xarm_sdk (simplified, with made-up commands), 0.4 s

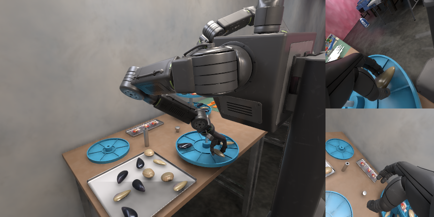R 414 -122 412, 0 0 -100, 98 17 0, 49, tips 13 9 104, 20 70 105, 5 70 105, -8 34 55, -18 33 50. L 213 -72 80, 0 1 -100, 38 92 1, 28, tips 12 -17 104, 20 -57 105, 6 -58 105, -9 -35 51, -18 -33 46. Base. Camera -157 557 566, 71 -61 -35, -66 -75 -5
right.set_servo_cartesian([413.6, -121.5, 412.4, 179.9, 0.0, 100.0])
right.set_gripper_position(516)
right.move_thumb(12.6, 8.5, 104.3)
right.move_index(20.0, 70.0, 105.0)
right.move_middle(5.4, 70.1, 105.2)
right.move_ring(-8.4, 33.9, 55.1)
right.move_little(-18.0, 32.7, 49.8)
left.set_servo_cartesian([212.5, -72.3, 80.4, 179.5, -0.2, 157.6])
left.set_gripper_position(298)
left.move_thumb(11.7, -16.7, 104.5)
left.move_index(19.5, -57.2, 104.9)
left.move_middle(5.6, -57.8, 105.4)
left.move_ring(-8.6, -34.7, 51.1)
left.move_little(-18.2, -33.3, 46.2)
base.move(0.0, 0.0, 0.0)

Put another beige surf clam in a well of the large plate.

right.set_servo_cartesian([413.5, -120.7, 412.4, 179.9, 0.0, 100.0])
right.set_gripper_position(520)
right.move_thumb(12.8, 8.7, 104.2)
right.move_index(20.0, 70.2, 105.0)
right.move_middle(5.4, 70.3, 105.2)
right.move_ring(-8.4, 33.8, 55.2)
right.move_little(-17.8, 32.7, 49.9)
left.set_servo_cartesian([210.7, -88.0, 66.9, 179.9, -0.1, 152.6])
left.set_gripper_position(142)
left.move_thumb(11.6, -21.3, 103.8)
left.move_index(19.2, -55.2, 105.3)
left.move_middle(5.5, -54.9, 104.6)
left.move_ring(-8.7, -34.9, 51.0)
left.move_little(-17.9, -33.3, 46.1)
base.move(0.1, 0.1, 0.0)
